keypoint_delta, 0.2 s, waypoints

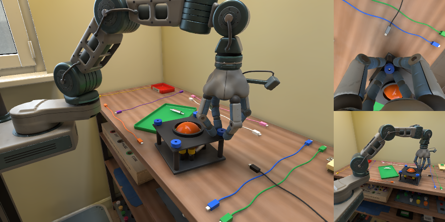R 137 248 462, 0 100 0, -98 0 -19, 32, tips 0 -25 157, 26 0 157, 0 26 157, -25 0 157. Base. Camera 345, -1 38 92, 100 3 0

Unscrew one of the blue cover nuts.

R500499500484501498515501504t500509500i492500500m500492500r507500500
